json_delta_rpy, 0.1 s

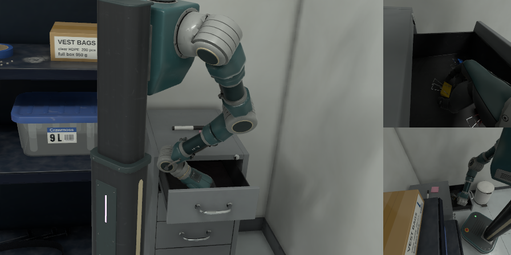R 373 2 18, 49 11 -86, 22 -98 0, 27, tips 15 18 124, 15 76 125, 7 43 72, -10 40 63, -22 40 56. Camera -938 -728 945, 78 48 -41, 55 -83 8

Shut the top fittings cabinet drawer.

{"arm": {"position": {"x": -0.3, "y": -0.7, "z": 16.9}, "rotation": {"roll": -0.1, "pitch": 0.6, "yaw": 0.0}}}
